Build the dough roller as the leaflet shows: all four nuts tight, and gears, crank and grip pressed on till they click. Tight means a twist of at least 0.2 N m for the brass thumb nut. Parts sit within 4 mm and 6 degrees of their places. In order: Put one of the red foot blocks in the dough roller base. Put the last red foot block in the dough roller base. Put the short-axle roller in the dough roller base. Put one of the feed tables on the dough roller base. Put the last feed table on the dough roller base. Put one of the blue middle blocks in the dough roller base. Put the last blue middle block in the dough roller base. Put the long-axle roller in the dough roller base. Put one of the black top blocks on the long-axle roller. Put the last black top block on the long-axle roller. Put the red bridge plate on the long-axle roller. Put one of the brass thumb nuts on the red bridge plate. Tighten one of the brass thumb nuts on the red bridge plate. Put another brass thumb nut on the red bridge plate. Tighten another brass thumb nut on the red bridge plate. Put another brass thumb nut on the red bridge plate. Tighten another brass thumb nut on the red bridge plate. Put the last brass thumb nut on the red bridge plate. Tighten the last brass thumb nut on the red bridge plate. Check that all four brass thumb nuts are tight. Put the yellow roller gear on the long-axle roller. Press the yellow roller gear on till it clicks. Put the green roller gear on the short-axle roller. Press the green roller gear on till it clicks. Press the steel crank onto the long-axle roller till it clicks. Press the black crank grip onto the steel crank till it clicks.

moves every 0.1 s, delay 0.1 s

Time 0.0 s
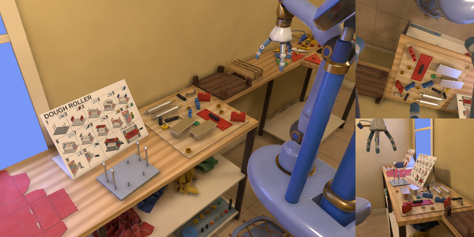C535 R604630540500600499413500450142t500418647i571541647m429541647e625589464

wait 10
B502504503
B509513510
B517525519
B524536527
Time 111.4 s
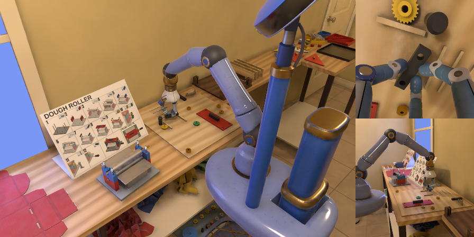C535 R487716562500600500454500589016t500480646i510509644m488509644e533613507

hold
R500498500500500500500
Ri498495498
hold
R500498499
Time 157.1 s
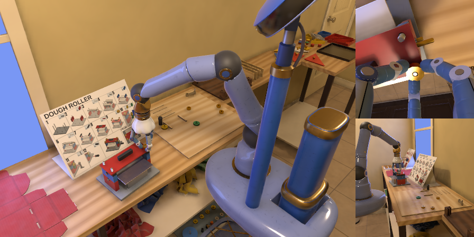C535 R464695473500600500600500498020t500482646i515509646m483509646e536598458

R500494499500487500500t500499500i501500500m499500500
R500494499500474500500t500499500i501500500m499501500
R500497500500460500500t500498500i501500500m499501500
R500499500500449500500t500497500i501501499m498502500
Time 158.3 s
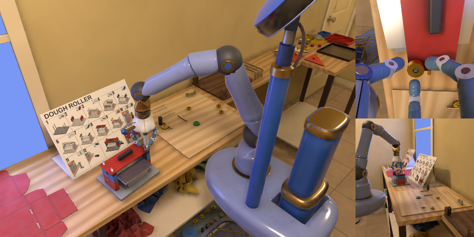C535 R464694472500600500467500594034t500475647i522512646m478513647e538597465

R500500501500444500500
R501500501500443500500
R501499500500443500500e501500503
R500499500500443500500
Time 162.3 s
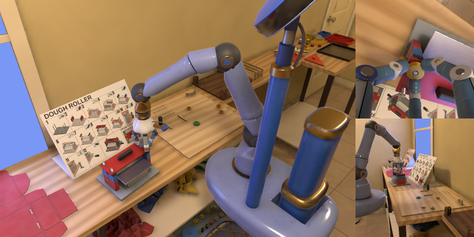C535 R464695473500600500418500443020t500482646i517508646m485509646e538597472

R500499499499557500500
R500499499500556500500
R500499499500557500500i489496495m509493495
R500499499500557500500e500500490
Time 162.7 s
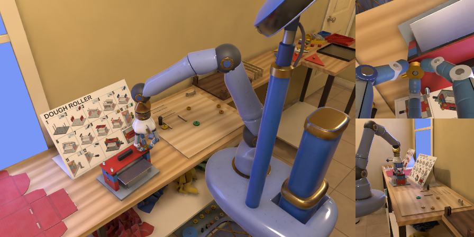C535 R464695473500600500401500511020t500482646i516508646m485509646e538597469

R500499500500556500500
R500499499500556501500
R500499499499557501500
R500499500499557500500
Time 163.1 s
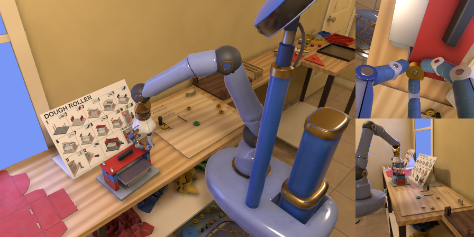C535 R464695472500600500451500587020t500482646i516509646m484508646e538597465

R499500500500557500500
R499499500500556500500
R499499500500556500500
R499499500500556500500
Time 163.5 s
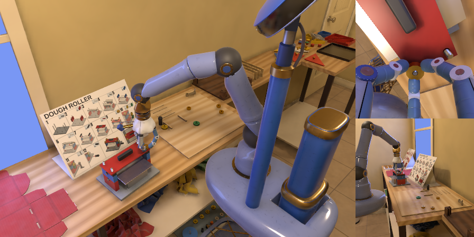C535 R464695472500600500532500595020t500482646i516509646m484508646e537598463

R499499500500557500500
R499499500500556501500e499501489
R499499500500555500500
R499499500500546500500
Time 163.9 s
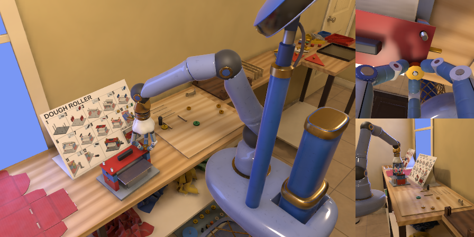C535 R464695472500600500592500540020t500482646i516509646m484508646e537598459

R499499501500535500500
R500499500500519500500
hold
hold
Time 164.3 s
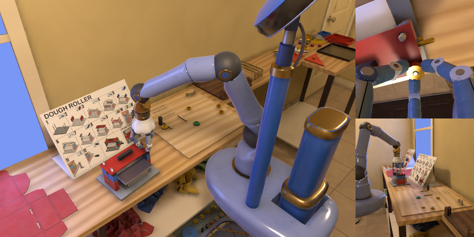C535 R464695472500600500600500498020t500482645i516509646m484509646e536599456

R500498500t500504498i493495496m508496496
R500496500500498500500t500501500i497498499m503499499
R500495500500487500500t500499500i500501500m499500500
R500495500500474500500t500499500i501501500m499500500
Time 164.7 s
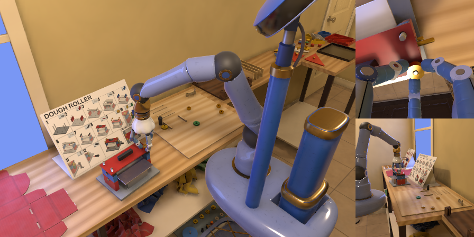C535 R464695472500600500600500502021t500482646i517510646m484509646e536599457

R500497500500460500500t500498500m499501500
R500499500500449500500t500497500i502501500m498502500
R501500500500444500500t500495500i504502500m496503500
R501500500501444501500i504502500m496503500
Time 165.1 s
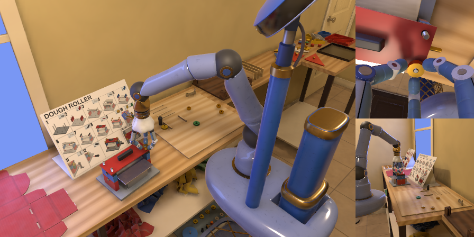C535 R464694472500600500579500561026t500479646i518511646m481510647e537598459

R501500500500444501500t500496501
R501500500500443500500
R500500500500443500500i501500500
R500500500500444500500
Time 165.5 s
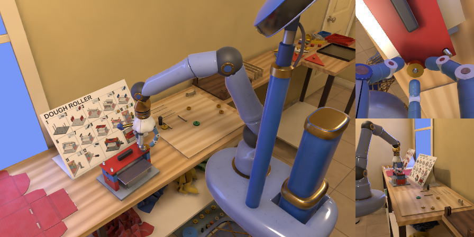C535 R464694472500600500508500600035t500475647i522513647m478513647e538597463

R501499501501445500500
R501499501501444500500
R501500500500443500500
R500500500500444499500
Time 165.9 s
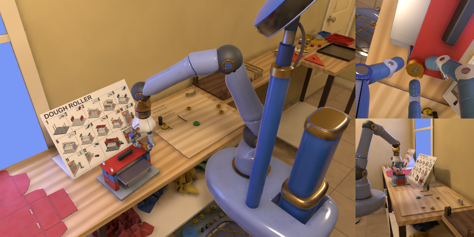C535 R464694472500600500431499573035t500474647i522513647m478513647e539597466

R500500501501444500500
R500500501500445500500
R500500500500444500500
R500500501501444500500e499501503
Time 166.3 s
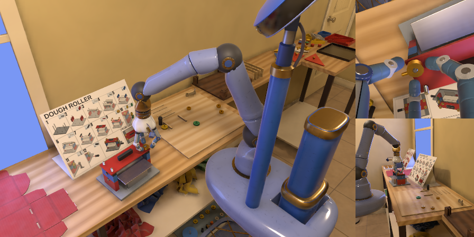C535 R464694473500600500400500499035t500474647i522513647m478513647e539597469

R500500501501443500500
R500500500500444499500
R500500500500444499500
R499500500500443500500
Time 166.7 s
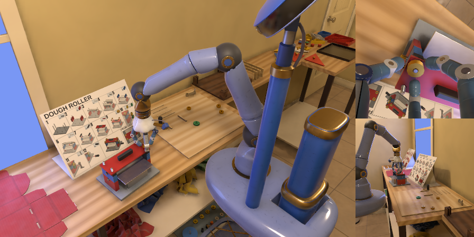C535 R464694473500600500434500424035t500474647i522513647m478513647e539597471

R500499500501444500500
R500499500501444500500
R500500500500444500500
R500500500500444500500
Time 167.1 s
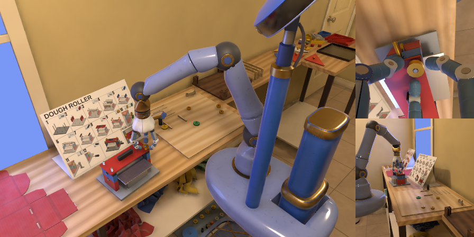C535 R464694473500600500512500401035t500474647i522513647m478513647e539598474

R499500500500444500500
R500500499500444500500
R500501499500444500500
R500502499500445500500t500503500i498499500m503499500
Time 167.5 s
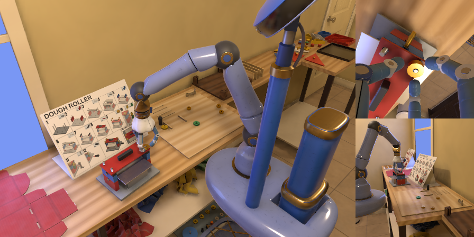C535 R464694473500600500582500443035t500474647i522513647m478513647e539598478

R500503500500454500500t500509500i493496500m507496500
R500503500500466500500t500505500i496498500m503498500
R500502500500481501500t500505498i494497498m506496498
R500501500t500508496i490494495m510494495
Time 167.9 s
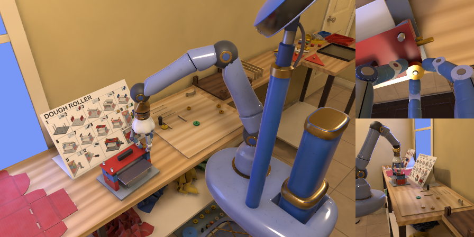C535 R464695472500600500600500500024t500481647i518510647m482510647e538599482

Rm510494496
Rt500505498i493496497m508496497
R500499500500502500500
R500499500500513500500i492496497
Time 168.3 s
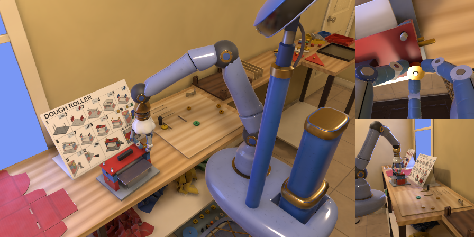C535 R464695472500600500600500502020t500482645i516509646m484509646e538599482

R500500500500526500500
R500500501500541500500t500505498m508495496
R500500501500551500500t500506498i490496496
R500499501500556500500t500507497i489495495m509494495
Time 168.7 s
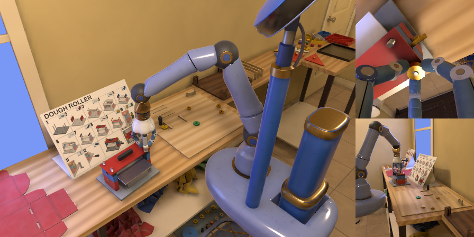C535 R464695473500600500590500457020t500483645i516509646m484509646e538599480

R501499500499557500500
R501500500499556500500
R500500500500556500500
R500499500500556500500e499499488
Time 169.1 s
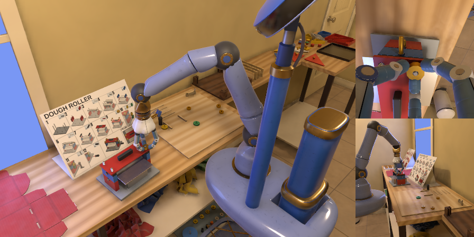C535 R464696473500600500529500404020t500483646i516509646m484509646e538598477

R501499500499556500500
R501500500499557500500
R500500500500557500500
R500499500500557500500
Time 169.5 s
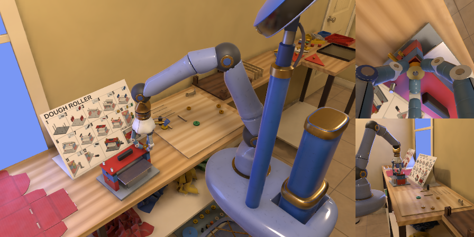C535 R464696473500600500449500414020t500483646i516508646m484509646e538598473

R500499500500556500500i488497495m509493495
R500499500499556500500
R500499500499557500500
R500500500500556500500
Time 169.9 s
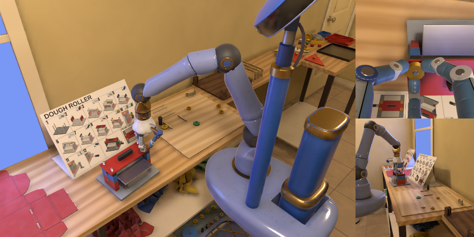C535 R464696473500600500402500481020t500482646i516509646m484508646e538598470

R500500499500557500500
R500499499500556500500
R500499500500557500500
R500500500500557500500
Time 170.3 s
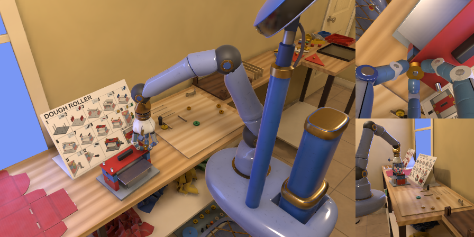C535 R464696472500600500420500560020t500482646i515509646m484508646e538598467

R500499500500557501500i490495495m510495495
R499499500500556501500
R499499500499557500500e498501489
R499499500499557500500
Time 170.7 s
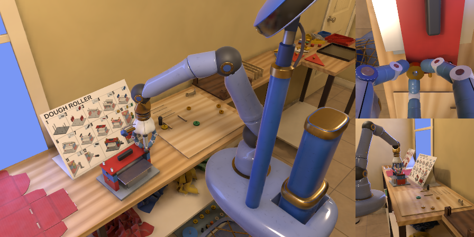C535 R464696472500600500491500600020t500482646i516509646m484508646e538598464

R499499500500556500500
R500500500500556500500
R500500500500557500500
R500499501500556500500
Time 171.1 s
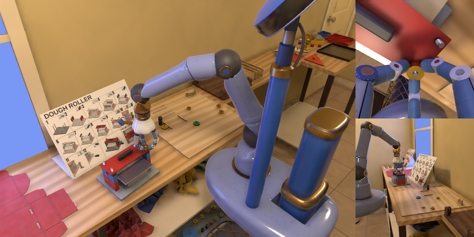C535 R464696472500600500568500573020t500483646i516509646m484509646e537598460

R500499501500554500500
R500499500500546500500
R500499500500534500500
R500500500500519500500
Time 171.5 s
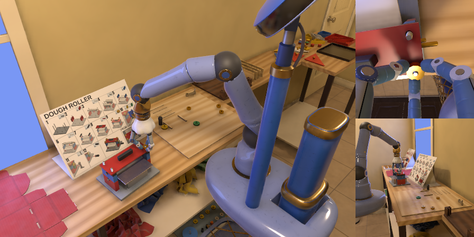C535 R464696472500600500600500510020t500483646i516509646m484509646e536599457

R500500500500507500500t500506498i491497496m508495496
Rt500504499i492498497m506496497
hold
R500499500t500503499i494498498m505497498
Rt500501499i498499499m502499499
R500499500500498500500t500500499i501500500m499500500
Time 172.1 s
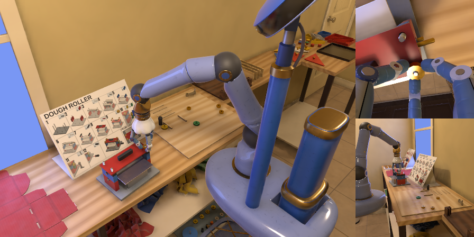C535 R464696472500600500600500498021t500482646i516509646m484509646e536599456

R500498500500488500500t500499500m499500500
R500497500500475500500t500498500i501501500m499501500
R500497500500461500500t500497500i502501499m498501499
R501498500500450500500t500495500i504503500m496503500
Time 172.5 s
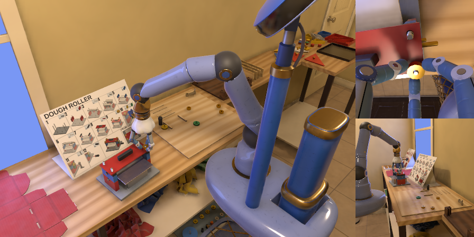C535 R464695472500600500597500524025t500480646i518510646m482510646e536599457

R501500500500446500500t500495500m495503500
R501500500501446500500t500496501m497502501
R500500499501445500500
R500500500500445500500
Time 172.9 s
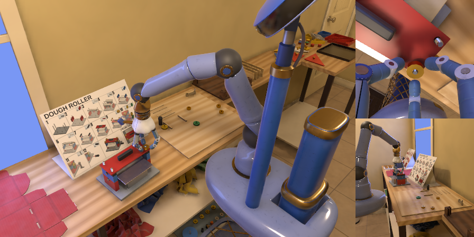C535 R464695472500600501551499586035t500475646i522513646m478513647e537598460

R501500500500446500500i501500500
R501499500500446500500
R501499500500446500500
R500500501500446500500
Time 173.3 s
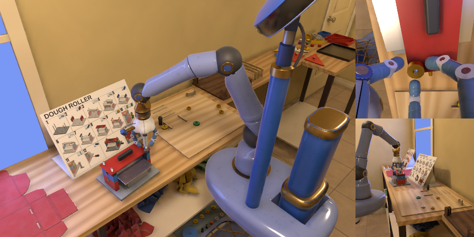C535 R464695472500600500473500596036t500474647i522513646m477513647e538597464

R500501501500445500500
R500502501500447500500t500503500i498499500m503498500
R501503500500456500500t500509500i493496500m508496500
R501504500500468500500t500509500i492496500m508495500
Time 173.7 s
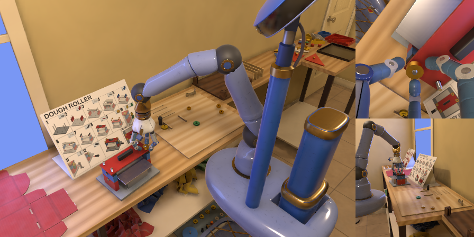C535 R464695472500600500412500548033t500476647i522512646m479512647e538597467

R500502500500482500500t500506498i493496498m507496497
R500502500t500511494i485492492m515492492
R500502500500499499500t500517490i478487485m523488485
Rt500518491i478487486m523488486
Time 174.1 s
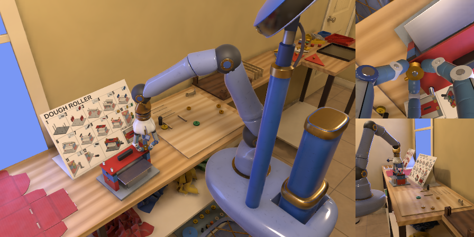C535 R464696472500600500404500527020t500483646i516510646m484508646e538597468

hold
R501500500500503500500i480487487
R501500500500514500500
R500500500500527500500
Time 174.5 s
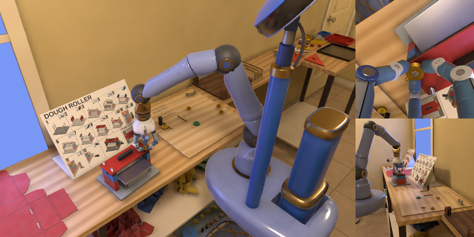C535 R464696472500600500405500531019t500484645i516509645m485509645e538598468

R500500499500538500500e499500491
R500500499500544500500i478488487m519486487
R500500499500547500500
R500500499500548501500
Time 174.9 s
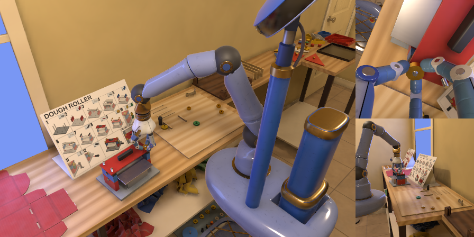C535 R464696472500600500437500578019t500483646i516508645m486510645e537598465

R499500499500548501500
R499500499499548500500m518484487
R499500499499548500500
R498500499500548500500i476492487m516482488
